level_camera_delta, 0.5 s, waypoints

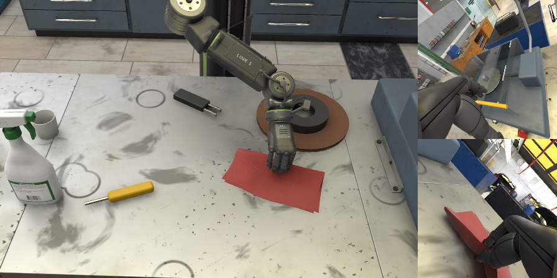R 185 797 702, -4 97 -22, 9 -22 -97, 0, tips 12 30 105, 18 41 105, 3 41 105, -11 38 102, -23 40 92. L 511 428 988, 0 100 0, -68 0 73, 81, tips 13 10 103, 18 -89 104, 3 -90 105, -11 -90 102, -24 -88 86. Camera 827, 0 70 71, 100 0 0

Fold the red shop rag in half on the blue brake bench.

R514510502493497499500t506540476i497478488m501488493r500500500l500501500 L501500499500500500500
